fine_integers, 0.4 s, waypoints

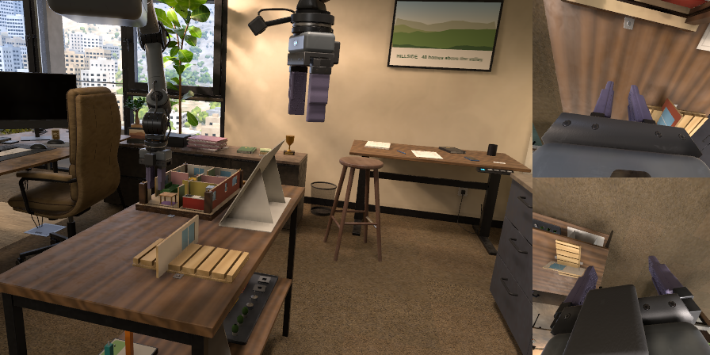R 366 -388 480, 0 0 -100, 0 -100 0, 94. L 97 326 149, 0 0 -100, 89 -46 0, 28. Base. Camera 143 -1060 544, 23 94 -25, 97 -22 5
36648,-38793,48025,31410,-1,-8,9400,9732,32556,14938,-26819,-16302,28,2816,0,0,0

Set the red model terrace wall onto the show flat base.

36671,-38803,48001,31415,-2,1,9400,12257,18197,14946,-26821,-16309,40,2816,10,12,0
